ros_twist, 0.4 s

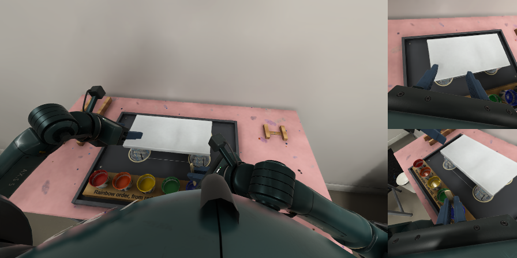R 296 26 145, 35 63 -70, 87 -49 0, 8. L 412 240 155, 58 -25 -77, -39 -92 0, 64. Base. Head 6 50. Camera 106 8 554, 64 7 -77, 11 -99 0

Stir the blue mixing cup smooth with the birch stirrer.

right_twist: {linear: {x: -0.010, y: -0.009, z: -0.067}, angular: {x: 0.00, y: 0.00, z: 0.00}}
right_gripper: {position: 0.000}
left_twist: {linear: {x: 0.000, y: 0.000, z: 0.000}, angular: {x: 0.00, y: 0.00, z: 0.00}}
left_gripper: {position: 0.064}
cmd_vel: {linear: {x: 0.000, y: 0.000}, angular: {z: 0.000}}
head: {pan: 0.00, tilt: 0.00}
